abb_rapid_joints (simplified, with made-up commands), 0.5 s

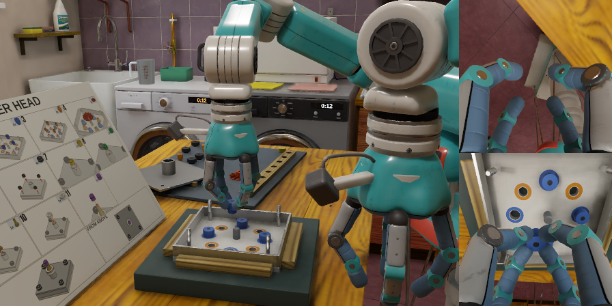R joints 120 31 -99 86 -60 73 51, 458 -21 109, 0 0 -100, -94 -33 0, 13, tips 0 -12 122, 13 0 122, 0 14 122, -13 0 122. L joints 137 83 -123 122 -62 73 23, 379 302 146, 1 0 -100, 88 -47 1, 38, tips 0 25 123, 25 0 123, 0 -26 123, -25 0 123. Torso joints 331. Base. Camera 606 666 383, -20 -94 -27, -98 21 -1
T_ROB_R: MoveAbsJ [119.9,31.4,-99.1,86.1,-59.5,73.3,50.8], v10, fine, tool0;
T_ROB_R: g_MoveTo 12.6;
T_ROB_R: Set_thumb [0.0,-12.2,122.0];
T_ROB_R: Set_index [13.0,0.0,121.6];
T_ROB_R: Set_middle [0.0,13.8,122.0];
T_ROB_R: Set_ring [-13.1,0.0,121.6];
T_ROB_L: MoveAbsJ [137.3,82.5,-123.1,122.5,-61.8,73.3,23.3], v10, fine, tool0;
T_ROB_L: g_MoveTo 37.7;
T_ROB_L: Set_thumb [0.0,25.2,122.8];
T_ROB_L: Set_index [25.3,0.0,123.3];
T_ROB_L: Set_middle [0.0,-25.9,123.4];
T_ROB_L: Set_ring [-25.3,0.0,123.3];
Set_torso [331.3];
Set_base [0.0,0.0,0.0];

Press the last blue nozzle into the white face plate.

T_ROB_R: MoveAbsJ [117.2,25.0,-99.7,79.7,-61.0,71.8,50.5], v100, fine, tool0;
T_ROB_R: g_MoveTo 0.0;
T_ROB_R: Set_thumb [0.0,8.0,108.9];
T_ROB_R: Set_index [-14.1,0.0,102.6];
T_ROB_R: Set_middle [0.0,-15.3,100.9];
T_ROB_R: Set_ring [14.0,0.0,102.6];
T_ROB_L: MoveAbsJ [137.3,82.5,-123.1,122.4,-61.8,73.3,23.2], v10, fine, tool0;
T_ROB_L: g_MoveTo 38.0;
T_ROB_L: Set_thumb [0.0,25.3,122.8];
T_ROB_L: Set_index [26.2,0.0,123.1];
T_ROB_L: Set_middle [0.0,-26.1,123.1];
T_ROB_L: Set_ring [-26.2,0.0,123.1];
